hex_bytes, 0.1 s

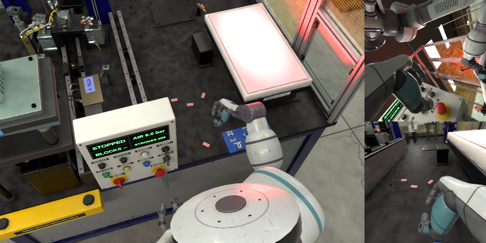R 135 1366 900, -55 83 -12, -10 8 99, 13, tips 24 35 133, 26 81 135, 9 54 93. L -66 1232 426, -9 -14 99, -65 76 5, 50, tips 21 -23 153, 30 -93 154, 6 -93 154. Base. Camera 1413, -1 84 54, 100 1 0

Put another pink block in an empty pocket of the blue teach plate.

8AD8FF89D7F083C80DE50800800800800800800800800800800800800800800800938800800800800800800800800800800800800
